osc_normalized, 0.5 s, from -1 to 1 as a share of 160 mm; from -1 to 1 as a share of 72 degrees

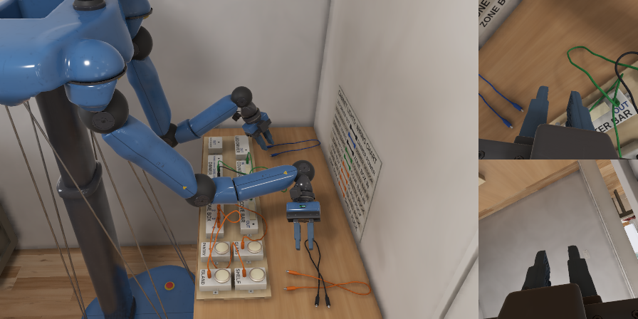R 584 -296 185, -7 -86 -50, 97 -18 18, 25. L 526 202 195, 44 -2 -90, -71 -61 -34, 25. Base. Camera 363 -1052 1059, 4 80 -60, 100 -4 1

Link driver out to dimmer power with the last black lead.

[-0.001, -0.002, 0.000, 0.000, 0.000, 0.000, 0.47, 0.000, 0.000, 0.000, 0.000, 0.000, 0.000, 0.46, 0.296, -0.449, 0.002]
